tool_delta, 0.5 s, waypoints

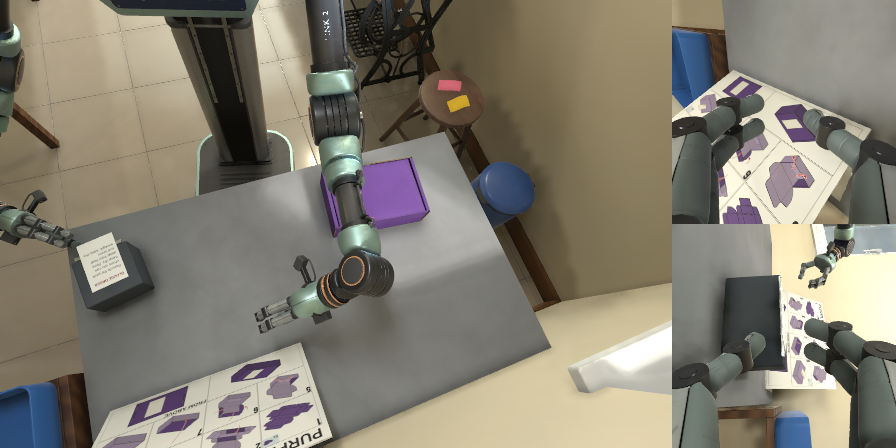R -505 819 221, 94 0 -33, 0 -100 0, 32, tips 0 -25 145, 12 25 146, -12 25 146. L -43 731 53, -66 71 -26, 66 70 26, 33, tips 0 25 145, 12 -25 147, -12 -24 147. Base. Camera 895, 10 94 33, 99 -11 0

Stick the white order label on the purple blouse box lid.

R500498527500500500485t500509500i500493500m500493500 L501499500500500500501t500500500i500500500m500500500 B500500500
